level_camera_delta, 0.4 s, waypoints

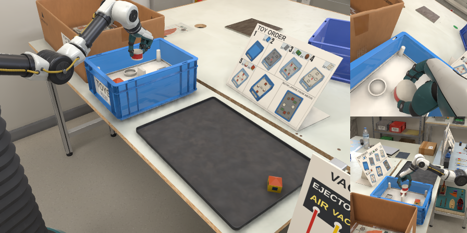R -159 543 1228, -21 97 11, 65 6 76, 40, tips 15 17 125, 24 71 125, 6 72 125, -10 43 56, -22 41 51. Base. Camera 746, 0 58 82, 100 1 0

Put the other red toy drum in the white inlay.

R456552554503507496485t501514498i499492499m500494498r500499500l501499501 B500500500
